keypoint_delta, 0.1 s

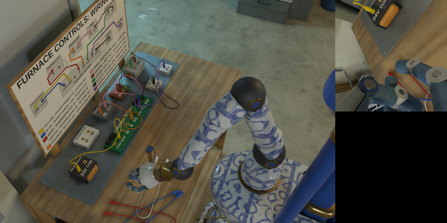R -133 1089 571, -74 65 19, 63 76 -16, 24, tips 0 29 102, 13 7 146, -14 8 146. Base. Camera 2071, 1 77 63, 100 -1 0

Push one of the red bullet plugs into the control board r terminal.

R501500501500499499500499499t500500500i500500500m501500499 B499519500
